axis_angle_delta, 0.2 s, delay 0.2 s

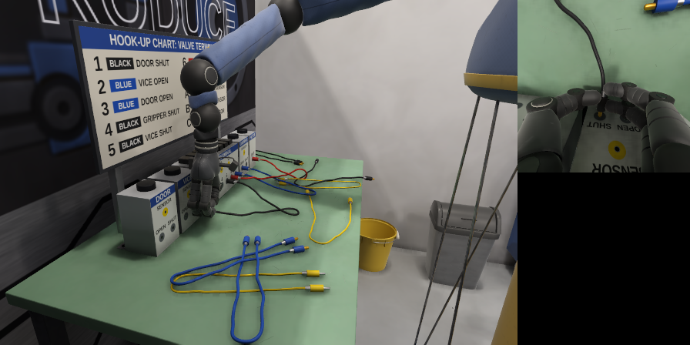R 787 -205 888, 3 -1 -100, 27 96 0, 4, tips 0 -16 158, 15 8 160, -15 13 161. Base. Camera 673 596 1287, -3 -94 -33, -100 3 0

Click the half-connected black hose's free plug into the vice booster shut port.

position: 0.6 -0.2 -0.3; gripper: 0.0; thumb: 0.0 1.6 -1.0; index: 0.0 -1.4 -0.9; middle: 0.0 -1.5 -0.8
